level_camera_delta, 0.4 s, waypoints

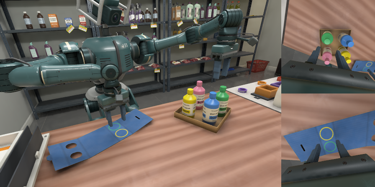R -118 340 508, 0 100 0, -79 0 -61, 51. L 323 199 597, -1 100 0, -83 -1 -56, 50. Base. Camera 393, -3 41 91, 100 6 0

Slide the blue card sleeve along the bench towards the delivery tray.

R497535503499497500487 L515516490500499499500 B500500500
